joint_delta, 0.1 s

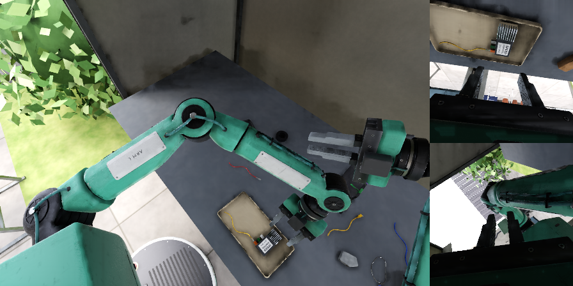R joints 93 16 -56 60 -38 92 -128, 620 21 1237, -48 81 -34, -13 -45 -89, 20. L joints 106 1 -112 69 140 -89 64, 547 -79 929, -50 -5 -86, 11 -99 0, 58. Torso joints 530. Base. Camera 348 -51 1573, 26 46 -85, 84 -54 -3

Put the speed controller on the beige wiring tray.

done
